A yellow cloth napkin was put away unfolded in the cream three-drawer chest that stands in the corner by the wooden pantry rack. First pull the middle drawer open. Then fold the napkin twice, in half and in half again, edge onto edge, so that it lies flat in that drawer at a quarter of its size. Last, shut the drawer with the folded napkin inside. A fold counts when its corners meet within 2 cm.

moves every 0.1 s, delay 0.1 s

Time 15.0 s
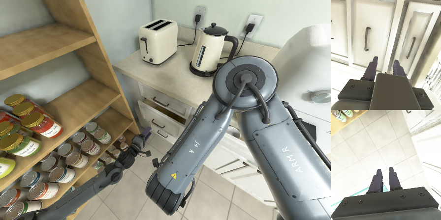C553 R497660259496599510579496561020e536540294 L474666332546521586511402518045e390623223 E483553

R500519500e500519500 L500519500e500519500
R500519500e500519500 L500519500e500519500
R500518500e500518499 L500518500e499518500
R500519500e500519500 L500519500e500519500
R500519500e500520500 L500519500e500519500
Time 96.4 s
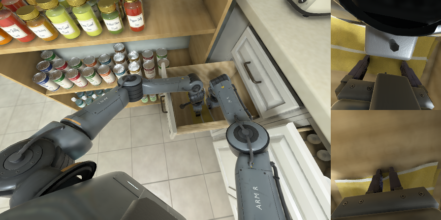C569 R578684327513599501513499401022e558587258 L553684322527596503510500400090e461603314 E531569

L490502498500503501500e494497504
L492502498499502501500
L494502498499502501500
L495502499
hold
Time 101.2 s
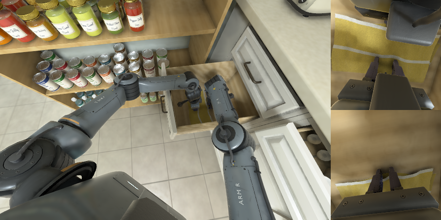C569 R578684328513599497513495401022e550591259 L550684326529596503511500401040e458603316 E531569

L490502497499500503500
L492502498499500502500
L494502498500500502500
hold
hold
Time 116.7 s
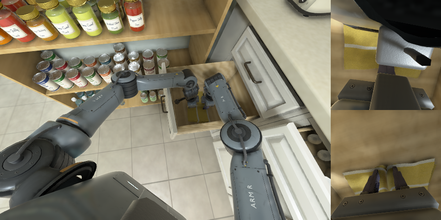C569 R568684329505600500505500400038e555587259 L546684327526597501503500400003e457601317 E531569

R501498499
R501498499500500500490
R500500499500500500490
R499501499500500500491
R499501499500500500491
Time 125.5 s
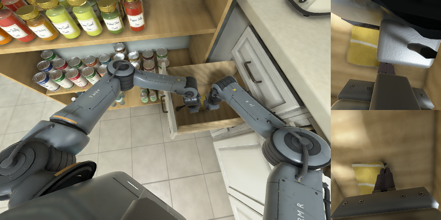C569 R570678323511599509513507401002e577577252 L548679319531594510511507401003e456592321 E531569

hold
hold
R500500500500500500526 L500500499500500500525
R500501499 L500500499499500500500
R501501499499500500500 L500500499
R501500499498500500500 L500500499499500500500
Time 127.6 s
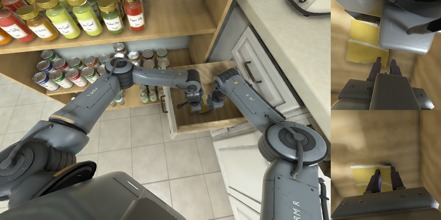C569 R574671325509600502513501401028e572575255 L548671321529596504512501401028e456588322 E531569

R502498519506500501500 L497498518506500501500
R501499510504500501500 L498499509
hold
hold
L500500500
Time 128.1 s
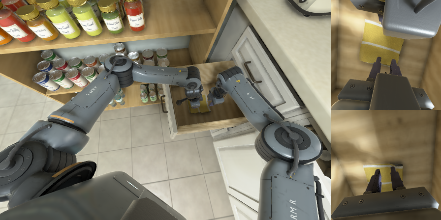C569 R574671328508599507514506401028e572576255 L547671324528596508512505401028e456587322 E531569

L500500501500500500532
L499499506
L498498512500500501500
L495497523
L494495532500500501500e500491502
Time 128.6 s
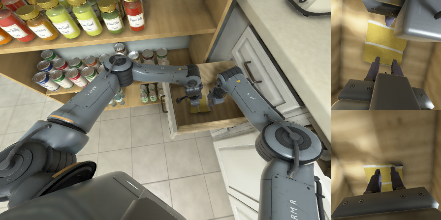C569 R574671328508599507513506401028e572576255 L546670332527596508512505401057e456586323 E531569

L493494537500500502500e502490501
L493495536e503492501
L495497526500500501500
L497497516
L499499507
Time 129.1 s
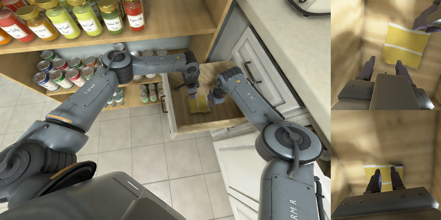C569 R574671328508599507514506401028e572576255 L543668346525596508512505401060e457582323 E531569

hold
L500500500
hold
L500500499500500501520
L500503491499500502500
L501507481498500503500
L502513470496500506500
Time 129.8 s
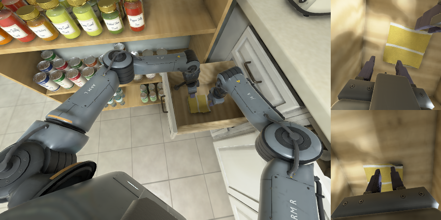C569 R574671329508599507513506401028e572576255 L543669342523597506511504401070e458583322 E531569

L502516463496500507500
R501500500 L502516469497500506500
L501516480498500504500
L500514489
L500512494
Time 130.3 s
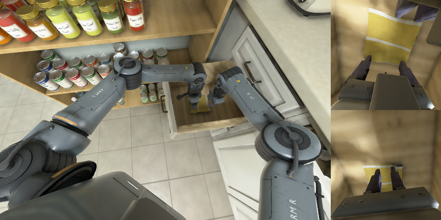C569 R574671329508599507513506401028e572576255 L544677329514599501511500401080e465588318 E531569

L500509495
L501506494
L502504494
L501504494
L501503495
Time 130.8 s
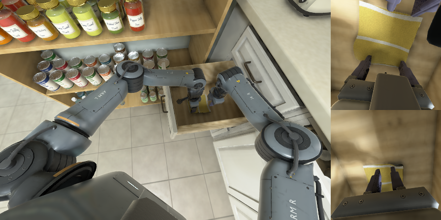C569 R574671329508599507514506401028e572576255 L544681326514599501511500401080e465590318 E531569

L501503496
hold
hold
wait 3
L500500498
L500500497
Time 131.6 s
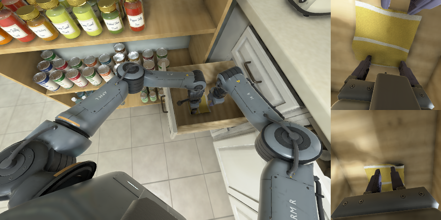C569 R574671329508599507513506401028e572576255 L545682324514599501511500401080e466591317 E531569

L500500495
L501500493
L501500494
L501500496
hold
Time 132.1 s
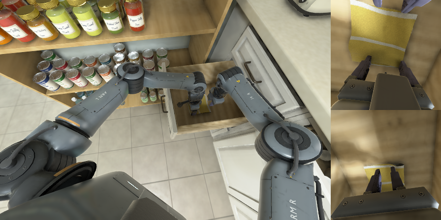C569 R574671329508599507513506401028e572576255 L545682322514599501511500401080e466591317 E531569

hold
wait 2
L500501499
L500502498
L500503497
L501503498
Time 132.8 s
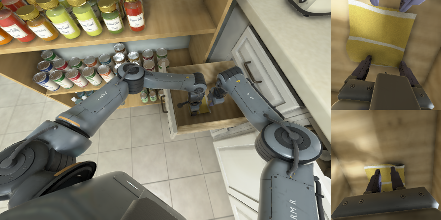C569 R574671329508599507513506401028e572576255 L545683321514599501511500401080e466591317 E531569

L501498499e500495501
L500492501
L500485503500500499500
L500479506500500498480
L500475516501500496500
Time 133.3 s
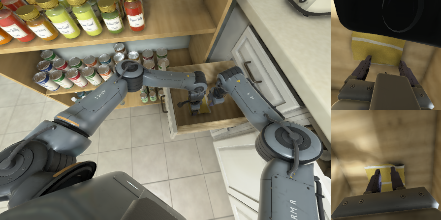C569 R574671329508599507514506401028e572575255 L545677322516599502511500401080e464588319 E531569

L500475524502500494500
L499481523502500495500
L500486517501500496500
L501493509
hold
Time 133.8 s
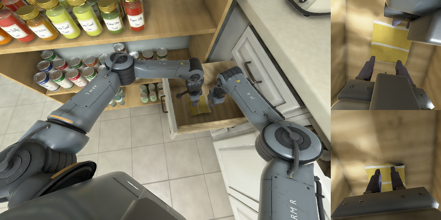C569 R574671329508599507513506401028e572575255 L545667332523597504511501401060e458584322 E531569

hold
hold
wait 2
R497508496498500501500
R494517491497500502500
R494520490496500501500
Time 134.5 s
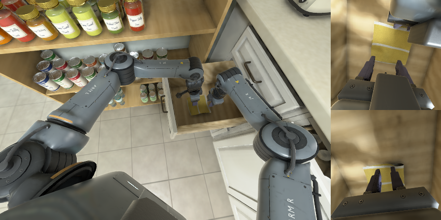C569 R573675326506600504513503401028e571578255 L545667332523597504511501401060e458584322 E531569

R497519490496500501500
R498514491497500501500
R501510492497500500500
R502507492497500499500
R501506492497500499500
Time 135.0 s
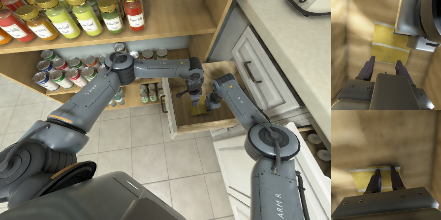C569 R572682321506600497513497401028e568582256 L545667332523597504511501401060e458584322 E531569

R501506494
R501504496499500500500
R500499498 L500500500
R500492500500500500497
R500481504501500500490
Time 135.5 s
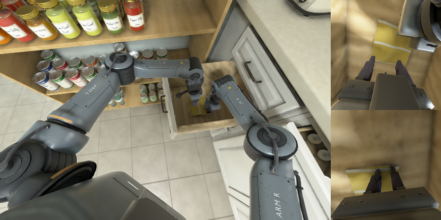C569 R573681320506600496513495401028e569582256 L545668332523597504511501401060e458584322 E531569

R500473507502500500490e507479501
R500472510503500499500
R500478511504500499500
R499488507503500500510
hold
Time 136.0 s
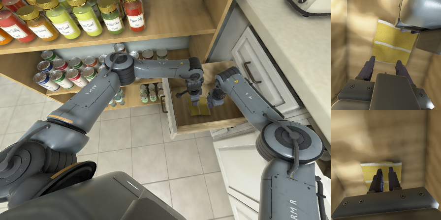C569 R572670324507600501514500401018e572574255 L545668332523597504511501401060e458584322 E531569

hold
hold
hold
hold
L506503509502500500460
L512507519505500500460
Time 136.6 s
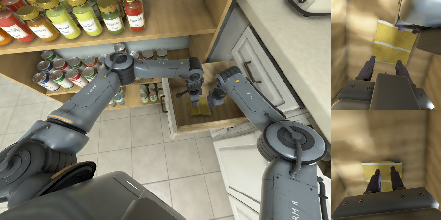C569 R572670324507600501514501401028e572574255 L546668333523597505511502401060e459584322 E531569

L520510528507500500460
L524513534508500500500
L522515530507500500460
L517515521505500499465
L511516512503500500500
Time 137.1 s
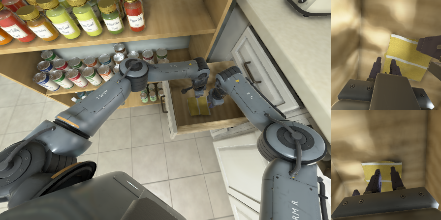C569 R572670325507600501514500401028e572574255 L556675347523596515511513402020e474586314 E531569

L507515505502500500500
L505512501
L503509500
hold
hold
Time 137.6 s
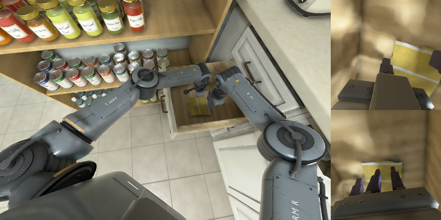C569 R572670324507600501514500401028e572574255 L559681350523596518511515402000e479590309 E531569

hold
hold
L501502499
L501504498
L500505498
L500505499
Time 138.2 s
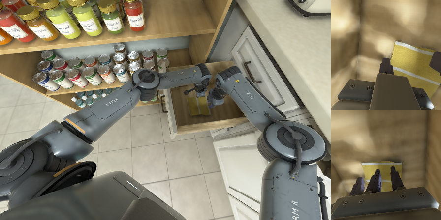C569 R572670324507600501514501401028e572574255 L560682349524596518511516402000e480590309 E531569

L500503500
L500501501
L501500503501500499500
L502500505
R500500500 L503500506502500499500
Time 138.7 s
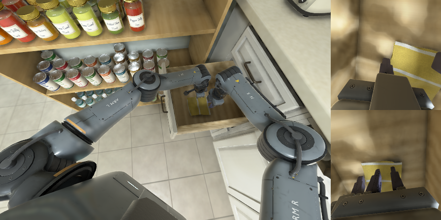C569 R572670324507600501514501401028e572574255 L560683350524595519511516402000e480591308 E531569

L504500506502500498500
L503500505
L502500505501500499500
hold
hold
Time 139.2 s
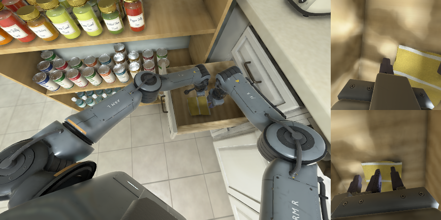C569 R572670324507600501514501401028e572574255 L562683353526594521512518402000e481592307 E531569

hold
L498498496499500501500
L496497493498500502500
L495498492498500502500
L495500492498500502500
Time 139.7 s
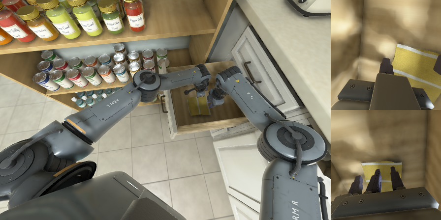C569 R572670324507600501514501401028e572574255 L560683350524595519511516402000e480591309 E531569

L497503495
L500505498
L500504500
L500502500
L501502502
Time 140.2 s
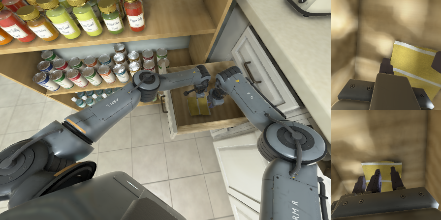C569 R572670325507600501514501401028e572574255 L560684349524596518511516402000e480591308 E531569

L502502504501500499500
L503502506502500498500
L503501507502500498500
L503502507502500499500
L503502505502500499500
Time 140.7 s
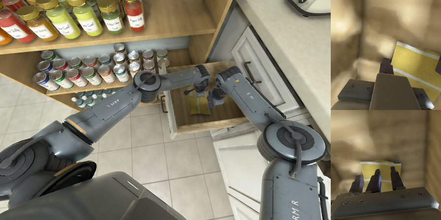C569 R572670325507600501514501401028e572574255 L561684352526595520511518402000e481592307 E531569

L502502503
hold
hold
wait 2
Re498492502
Re497487502
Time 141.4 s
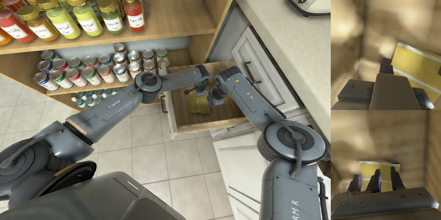C569 R573670324507600501513501401028e572573255 L562684353526594521512519402000e482592307 E531569

Re497487502
R500501500500501500540
R501503502500504501540e496499502
R502507503499507502540
R503510505500511503540
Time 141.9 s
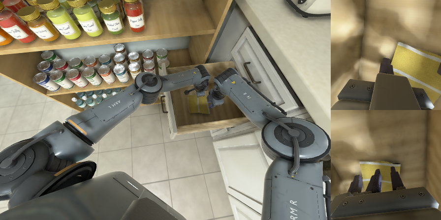C569 R573671325506600501509500400028e569571256 L562683353526594521512519402000e481592307 E531569

R504513507500515504540
R504514506500513504540
R502513504500508503529
R501512502
R500511501
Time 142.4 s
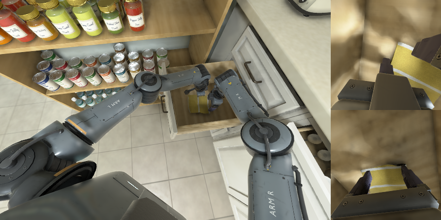C569 R575678328500600500489500401090e562581258 L562683353526594521512519402000e481592307 E531569

R500508500
R500506499
R500503500
hold
R500500500
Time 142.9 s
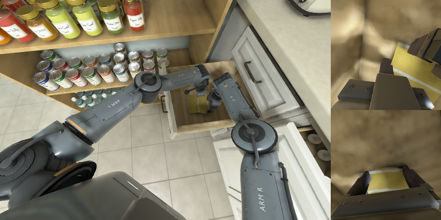C569 R575681328500600500489500401090e560583258 L562683353526594521512519402000e481592307 E531569

hold
hold
R498502498500500499500
R497504496500500498500
R497505496500500497500
R497506497
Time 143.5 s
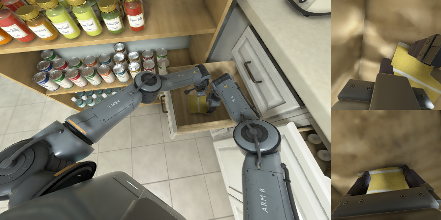C569 R574683327503600500489500401090e562583258 L562683353526594521512519402000e481592307 E531569

R497507498
R500505499500500500492
R500502500
R500501500500500500490
R499501498
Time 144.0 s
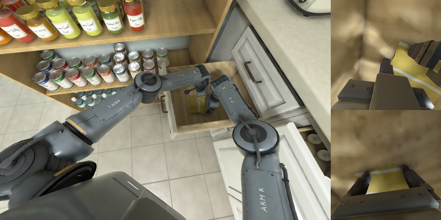C569 R574684327503600500489500401082e562584258 L562683353526594521512519402000e481592307 E531569

R499502496500500500490
R499502494499500500490
R500502494499500500490
R499502494500500500490
R499502494500500500490
